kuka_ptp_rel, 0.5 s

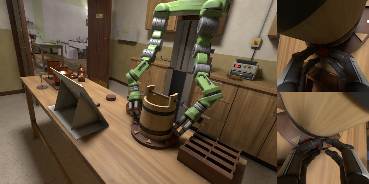R joints -22 15 34 27 46 -60 6, 593 112 56, 26 53 -81, 89 19 41, 12, tips 19 -13 146, 18 14 147, -18 14 146, -18 -15 147. L joints 33 -2 36 53 59 -90 -6, 543 348 64, 45 -32 -83, -89 -17 -41, 12, tips 19 13 146, 18 -15 147, -18 -14 147, -18 14 147. Torso joints 771. Base. Camera 1152 587 484, -71 -62 -35, -68 72 11

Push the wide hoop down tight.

R: PTP_REL {A1 -0.01, A2 0.00, A3 -0.05, A4 -0.01, A5 0.00, A6 0.05, A7 -0.04}
R: GRIP(18.4)
R: SET_thumb({thumb_x 0.4, thumb_y -1.5, thumb_z -0.3})
L: PTP_REL {A1 0.43, A2 0.55, A3 -0.74, A4 -0.56, A5 0.82, A6 0.40, A7 -1.41}
L: GRIP(16.8)
L: SET_thumb({thumb_x -0.1, thumb_y 1.1, thumb_z 0.2})
